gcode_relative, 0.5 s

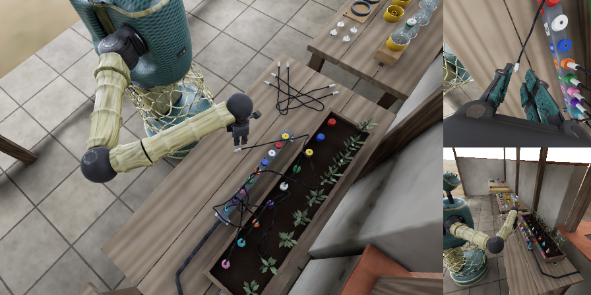R 668 -209 129, 0 0 -100, 71 -70 0, 26. Camera 931 -605 1100, -28 30 -91, 81 59 -5

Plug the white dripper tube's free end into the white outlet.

G91 G1 X9.1 Y8.0 Z-75.8 A-0.1 B0.3 C0.3 S25.8
